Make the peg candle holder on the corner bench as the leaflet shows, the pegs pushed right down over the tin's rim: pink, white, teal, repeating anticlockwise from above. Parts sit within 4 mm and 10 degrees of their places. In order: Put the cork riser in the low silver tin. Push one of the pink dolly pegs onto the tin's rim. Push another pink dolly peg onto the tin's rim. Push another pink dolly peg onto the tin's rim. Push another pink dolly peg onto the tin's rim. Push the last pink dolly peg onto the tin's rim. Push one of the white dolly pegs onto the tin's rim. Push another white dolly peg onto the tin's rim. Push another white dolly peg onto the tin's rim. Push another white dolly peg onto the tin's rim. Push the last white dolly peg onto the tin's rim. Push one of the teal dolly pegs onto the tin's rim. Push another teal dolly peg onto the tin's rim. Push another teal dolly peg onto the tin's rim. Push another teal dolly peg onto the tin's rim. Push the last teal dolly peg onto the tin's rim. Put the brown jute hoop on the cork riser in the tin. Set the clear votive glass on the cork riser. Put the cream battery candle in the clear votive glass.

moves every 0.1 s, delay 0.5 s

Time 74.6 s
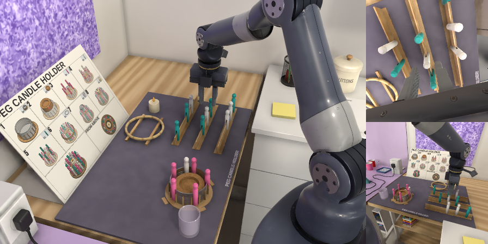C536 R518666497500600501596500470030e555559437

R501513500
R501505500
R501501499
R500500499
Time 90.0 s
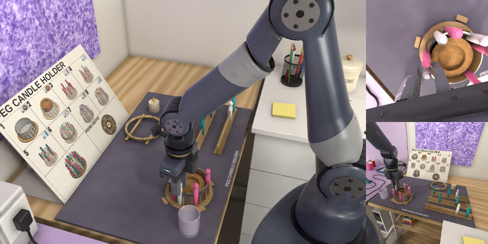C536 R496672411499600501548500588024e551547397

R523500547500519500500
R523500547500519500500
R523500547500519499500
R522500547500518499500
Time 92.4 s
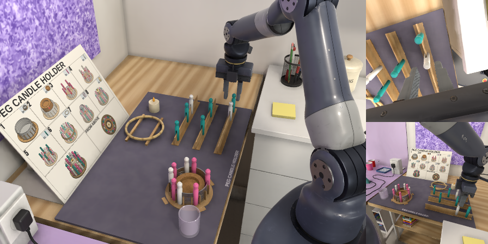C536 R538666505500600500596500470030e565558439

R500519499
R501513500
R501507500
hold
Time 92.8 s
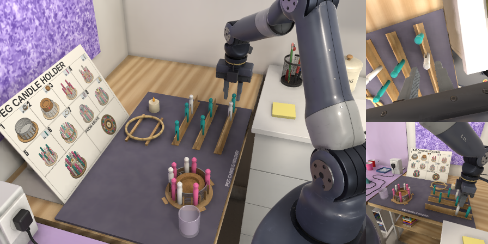C536 R538669505500600500596500471030e564559441

hold
R500499499500500500480
hold
hold
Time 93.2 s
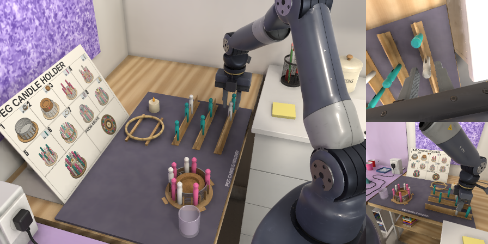C536 R538676505500600500596500471030e563562443

hold
hold
hold
R501498499500500500497
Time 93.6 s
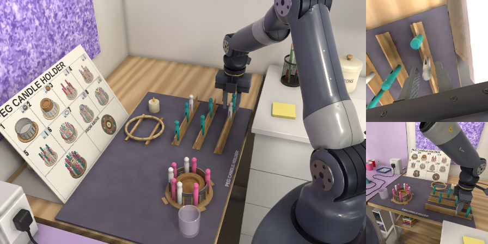C536 R538676504500600500596500471022e563562443

R501491499500500500497
R501481499500501500497
R501467500500502500506
R500456498500502500500
R498453490500504500500
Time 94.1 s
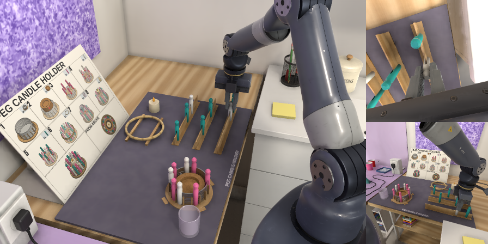C536 R538675504500600500596500471013e563562443

R495458480500507500500
R490476465500507500500
R485492453500507500500
R484499447499507500500
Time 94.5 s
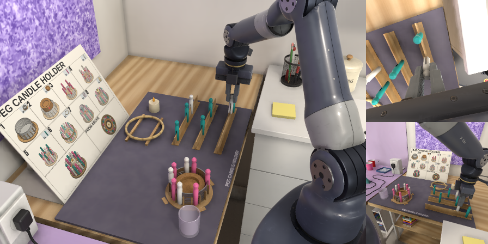C536 R538662504500600500595500469013e565557437

R484500447499507500500
R484500447500507501500
R484500446500506501500
R484500447499506500500
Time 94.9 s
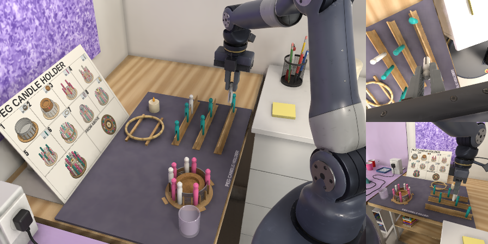C536 R534651490500600501591501459013e567549424

R484500448499507500500
R484500447499507500500
R484500447499507501500
R484500447499507501500
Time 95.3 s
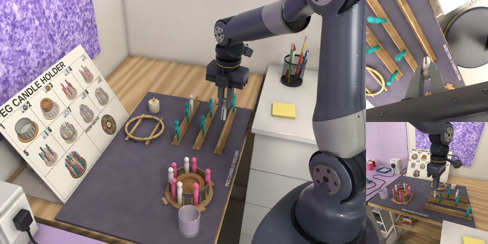C536 R527651467500600501587501450013e569544409

R484500448499507500500
R483500447499507500500
R484502449499507501500
R487511458499507501500
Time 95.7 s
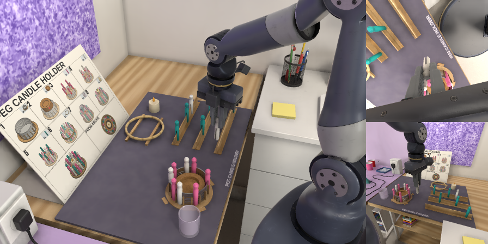C536 R520651444500600501581501441013e572541399

R490520469499507500500
R494523483499506500500
R498520495
R500512501500502501500
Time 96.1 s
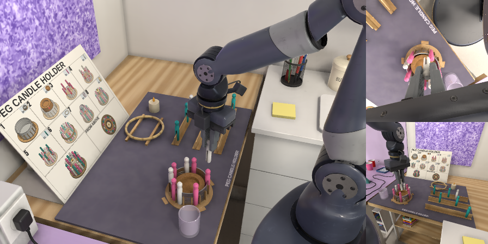C536 R513651421500600501574501433013e575540392

R500504501
R500500500500500500500
hold
R501500501
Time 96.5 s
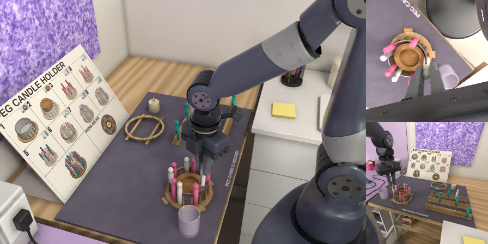C536 R511660412500600500569500427013e569541393

R501502502
R502504502500499500500
R502507502
R501509501
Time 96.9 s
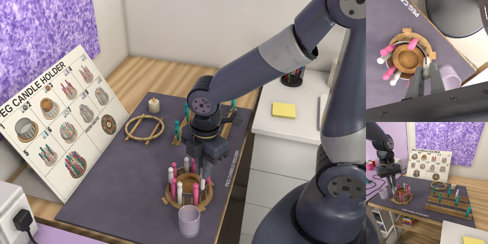C536 R511661412500600500568500427013e568542394

R500512500
R500516500
R500520501
R501521501
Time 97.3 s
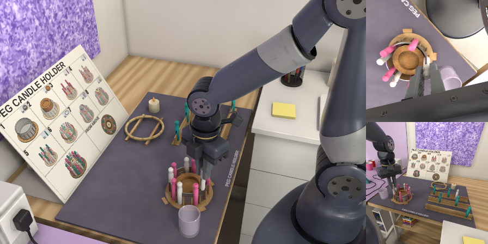C536 R511663413500600500569500427013e566542394

R501515500
R501509500
R501504500
hold
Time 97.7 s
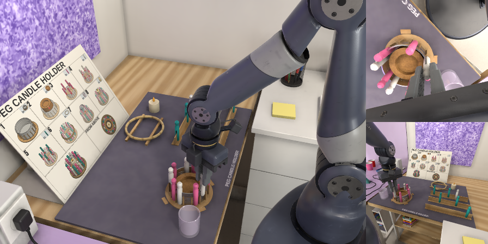C536 R511670413500600500569500427013e560544396

hold
R501503500499500499514
R501503500499500499511
R500502500500500500500
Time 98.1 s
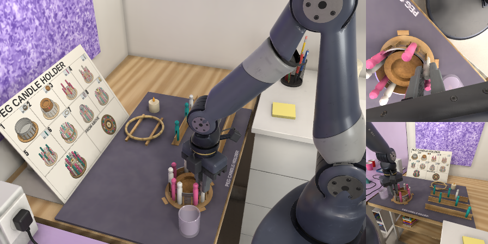C536 R511674413500600500569501427013e556545398

hold
R501495500
R501487501
R500478505500499500500
R500470513500496500500
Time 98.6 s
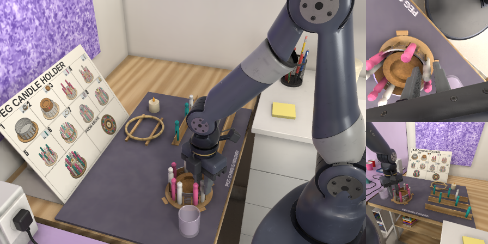C536 R511675413500600500569500427024e555545398

R499473527500494500506
R499486542500494500500
R498497552500493500500
R498500554500493500500
